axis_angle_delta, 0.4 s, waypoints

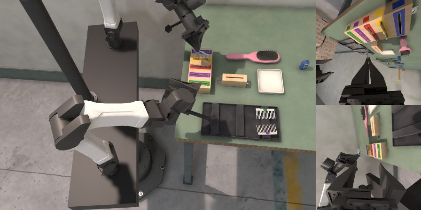R 398 -92 177, 33 83 -45, -30 -36 -88, 64. L 425 138 143, 47 -56 -68, 61 77 -21, 1. Camera 319 -657 1085, -6 50 -86, 100 -3 -9

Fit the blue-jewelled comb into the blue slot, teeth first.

right position: -0.1 -0.2 0.0
left position: 0.3 5.1 -1.6; rotation: 0.30 -0.27 0.92 24.8; gripper: 0.0
